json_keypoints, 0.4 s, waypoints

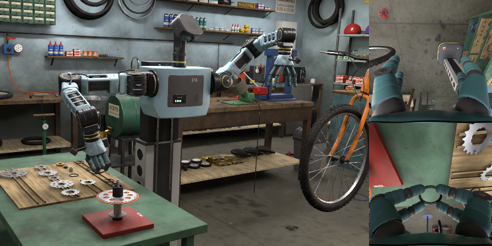R 279 -489 120, 0 24 -97, -100 7 2, 16, tips 19 -16 108, 19 16 109, -19 18 110, -19 -18 110. L 352 368 444, 0 0 -100, 0 -100 0, 112, tips 19 66 131, 19 -66 131, -19 -66 131, -19 66 131. Base. Camera 1721 -1132 595, -81 57 -17, 57 82 4
{"right": {"points": [279.0, -518.0, 236.3, 296.5, -490.7, 119.4, 261.0, -488.2, 120.1], "thumb": [18.6, -16.0, 108.5], "index": [18.6, 15.9, 108.7], "middle": [-18.6, 18.3, 109.5], "ring": [-18.6, -18.3, 109.6]}, "left": {"points": [352.7, 368.2, 564.2, 352.5, 302.3, 444.2, 352.5, 434.0, 444.2], "thumb": [18.6, 66.1, 131.1], "index": [18.6, -66.1, 131.0], "middle": [-18.6, -66.1, 131.0], "ring": [-18.6, 66.1, 131.1]}, "base": [0.0, 0.0, 0.000]}

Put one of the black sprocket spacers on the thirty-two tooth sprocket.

{"right": {"points": [391.7, -526.3, 289.9, 403.0, -506.8, 171.6, 381.9, -505.3, 171.7], "thumb": [18.6, -14.1, 107.5], "index": [18.6, 12.5, 106.4], "middle": [-18.6, 12.7, 106.4], "ring": [-18.6, -12.9, 106.3]}, "left": {"points": [352.9, 368.2, 564.1, 352.8, 302.3, 444.2, 352.8, 434.0, 444.0]}}
